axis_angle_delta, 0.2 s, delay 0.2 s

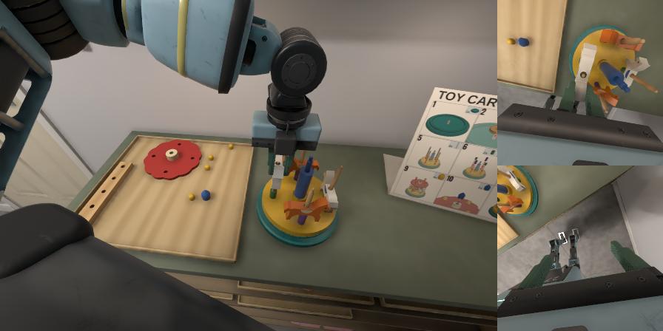R 300 -246 364, 0 0 -100, 0 -100 0, 110. L 466 86 184, 0 0 -100, 30 -95 0, 19. Base. Head 23 46. Camera 176 31 490, 64 27 -72, 39 -92 0

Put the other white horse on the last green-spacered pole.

right position: 0.0 0.0 0.1
left position: 0.0 0.0 -4.7; rotation: -0.66 -0.75 0.05 0.1; gripper: 0.9
